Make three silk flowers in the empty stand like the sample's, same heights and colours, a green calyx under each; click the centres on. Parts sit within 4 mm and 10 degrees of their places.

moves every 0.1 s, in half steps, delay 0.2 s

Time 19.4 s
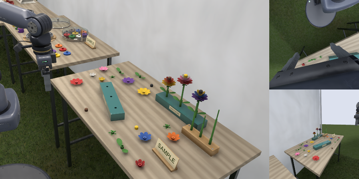C530 R421632483499600500462500592110e345553513

hold
R500494500
R500480500e500482500
R500464500e500464500
R500458500e500456500
R500464500e502458500
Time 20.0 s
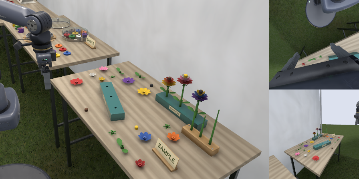C530 R421628483499600500462500592110e345549513

R500476500e502470500
hold
hold
hold
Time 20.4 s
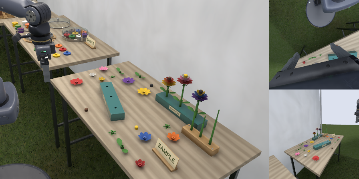C530 R421622483499600500462500592110e345543513

hold
hold
B502499501
B507496502
B516492505
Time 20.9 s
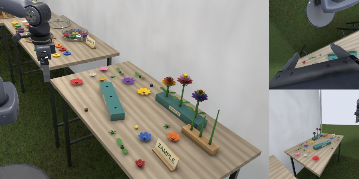C530 R421622483499600500462500592110e345543513

B526488508
B534484511
B542481514
B548478516
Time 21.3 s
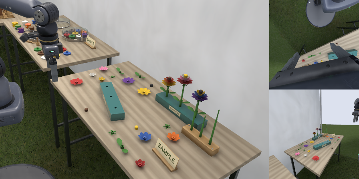C530 R433622485500600500459500591110e356543512

B554475518
B557474519
B560473520
B562472520
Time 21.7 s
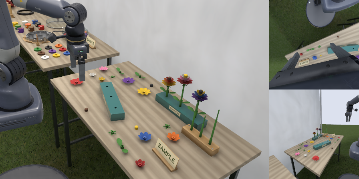C530 R459622490499600500455500589110e381543513

B562471520
B561472520
B559473520
B554475518
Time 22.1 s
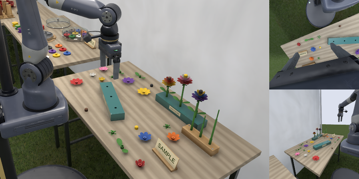C530 R490622497499600500449500586110e410543516

B549477516
B542481514
B536484512
B527487509
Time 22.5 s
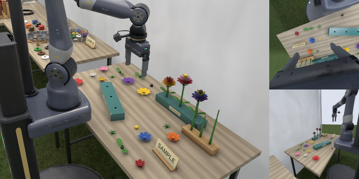C530 R514623504499600500445500584110e433543519

B519491506
B510495503
hold
hold
